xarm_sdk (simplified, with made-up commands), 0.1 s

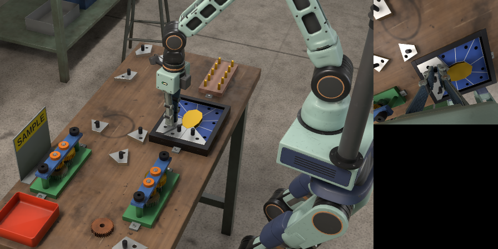R 443 163 59, 1 0 -100, 0 -100 0, 12. Base. Camera -248 1374 1126, 37 -70 -62, -87 -49 3
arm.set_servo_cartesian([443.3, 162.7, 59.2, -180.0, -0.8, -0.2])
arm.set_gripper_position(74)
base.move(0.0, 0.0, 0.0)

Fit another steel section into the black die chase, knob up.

arm.set_servo_cartesian([442.1, 161.9, 54.7, -180.0, -0.7, -0.2])
arm.set_gripper_position(1)
base.move(-0.2, 0.2, 0.0)
